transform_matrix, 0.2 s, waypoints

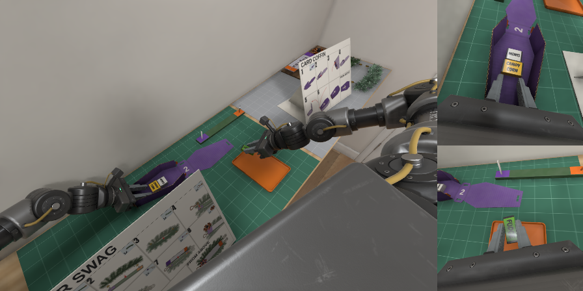R 461 -396 936, 59 33 -73, 49 -87 0, 23. L 530 25 879, 9 -72 -69, -99 -12 -1, 30. Base. Head -31 51. Camera 112 -40 1549, 54 -33 -78, -52 -85 0
right matrix: 0.639 0.490 0.593 0.461 0.362 -0.872 0.330 -0.396 0.679 0.003 -0.734 0.936; gripper: 0.023
left matrix: 0.076 -0.993 0.087 0.530 -0.688 -0.115 -0.716 0.025 0.721 -0.005 -0.693 0.879; gripper: 0.030
base: 0.000 0.000 0.000
head: -0.550 0.891

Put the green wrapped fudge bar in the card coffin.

right matrix: 0.488 0.736 0.468 0.467 0.535 -0.676 0.506 -0.355 0.689 0.003 -0.724 0.948; gripper: 0.018
left matrix: 0.080 -0.993 0.083 0.529 -0.700 -0.116 -0.705 0.027 0.710 -0.002 -0.705 0.870
